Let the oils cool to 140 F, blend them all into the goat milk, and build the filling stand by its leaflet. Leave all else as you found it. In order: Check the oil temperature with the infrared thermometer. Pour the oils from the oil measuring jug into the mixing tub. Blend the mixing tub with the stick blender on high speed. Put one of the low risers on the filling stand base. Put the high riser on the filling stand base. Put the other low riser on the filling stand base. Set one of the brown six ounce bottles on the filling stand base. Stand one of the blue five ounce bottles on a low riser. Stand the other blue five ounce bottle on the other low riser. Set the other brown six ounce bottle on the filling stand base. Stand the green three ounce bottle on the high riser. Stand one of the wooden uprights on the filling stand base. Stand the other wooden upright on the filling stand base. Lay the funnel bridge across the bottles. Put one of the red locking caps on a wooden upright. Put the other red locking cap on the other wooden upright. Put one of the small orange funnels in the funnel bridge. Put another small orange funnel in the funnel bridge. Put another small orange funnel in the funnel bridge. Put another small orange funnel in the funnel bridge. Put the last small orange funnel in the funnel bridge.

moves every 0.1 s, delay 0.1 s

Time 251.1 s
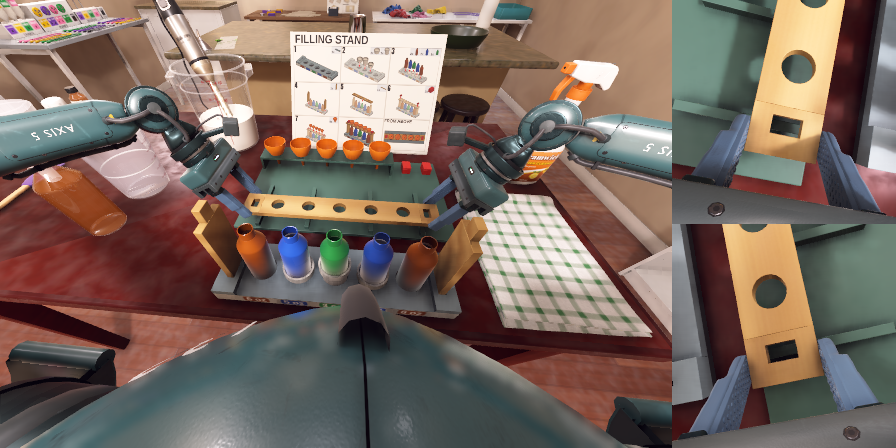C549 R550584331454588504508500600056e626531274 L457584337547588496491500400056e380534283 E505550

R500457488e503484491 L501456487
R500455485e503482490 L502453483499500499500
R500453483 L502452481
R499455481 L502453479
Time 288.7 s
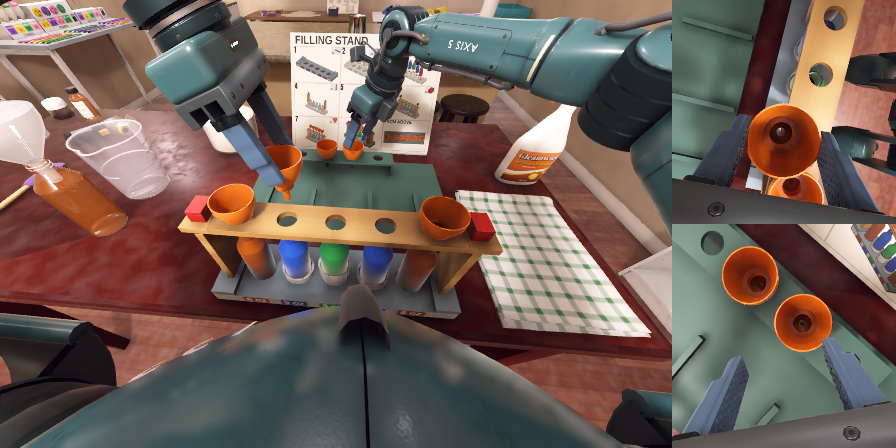C549 R513570381474594522566500575063e574518307 L485541307534594499494501400055e395510295 E505550

R495508519501504500500 L502499485499502500500
R498504510 L501500493
R500501503500501500500
hold
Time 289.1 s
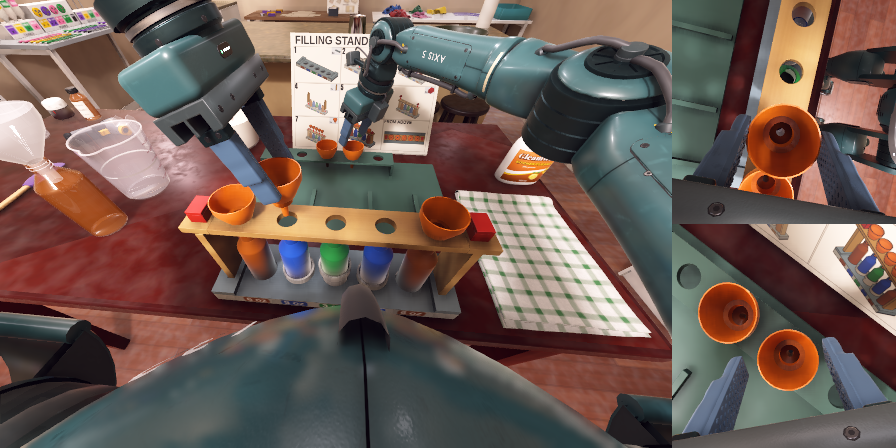C549 R511573387475594524570500571063e564523310 L486541301534594497492500400055e395509294 E505550

hold
L500504501
R500500500 L501509500
L500514500
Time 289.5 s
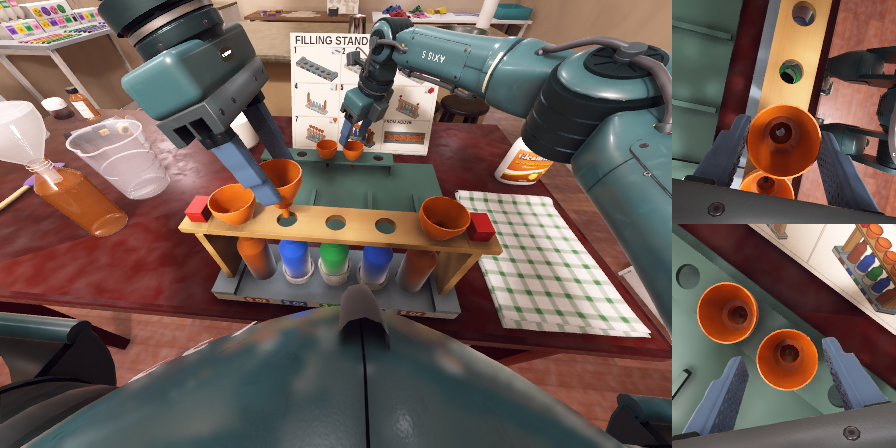C549 R511573387476594524570500571063e563523310 L486542301534594497492500400055e395510294 E505550

L500518501
L500519500
L500517500
L500512500
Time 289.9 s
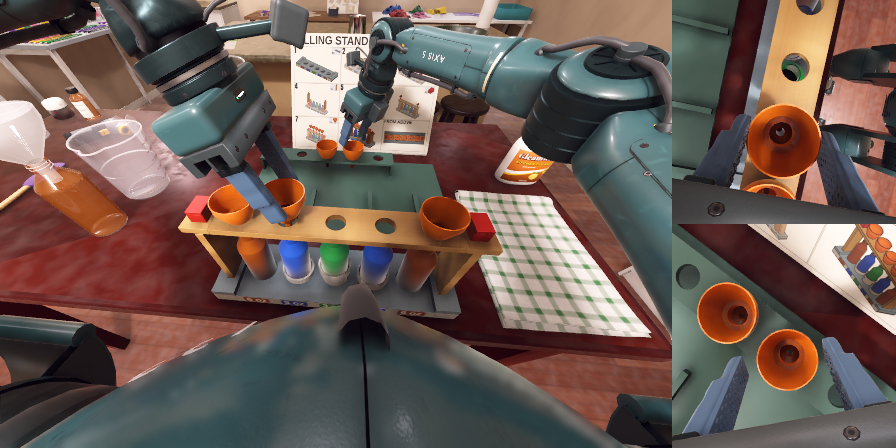C549 R511573387476594524570500571063e563523310 L486549301534594497492500400055e394513294 E505550

L500507500
hold
L500501500
hold
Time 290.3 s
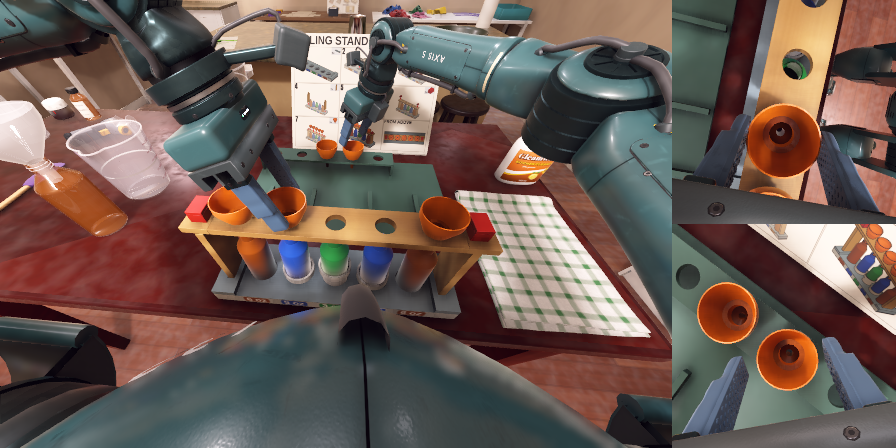C549 R511573387476594524570500571063e563523310 L486552301534594497492500400055e394514295 E505550

hold
R500504500
R500508500
R500513500
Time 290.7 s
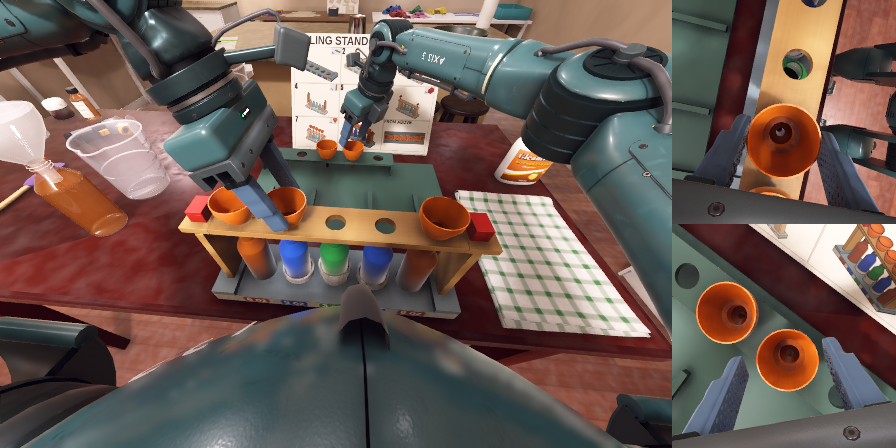C549 R511574387476594524570500571063e564523310 L486552301534594497492500400055e394514295 E505550

R500516500
R500515500
R500510499500500500490 L500501500500500500508
R500505500
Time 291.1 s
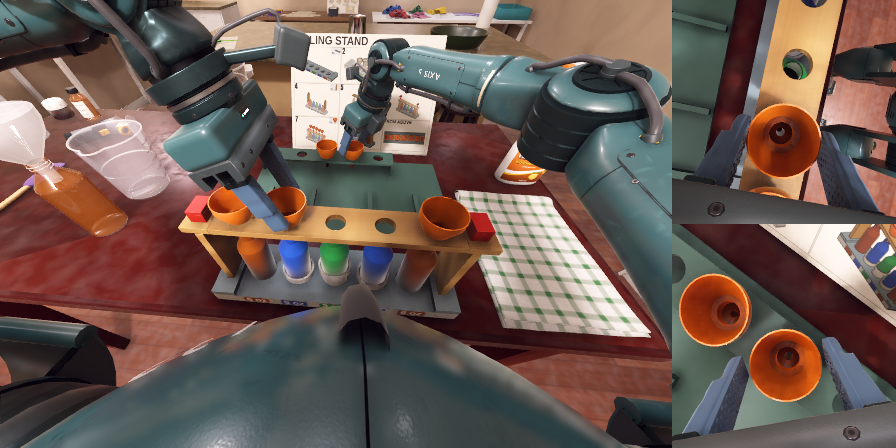C549 R511580387476594524570500571063e564526310 L486552301534594497492500400055e393514295 E505550

hold
hold
R500500500 L500499501
R500496500500500500497 L500495501
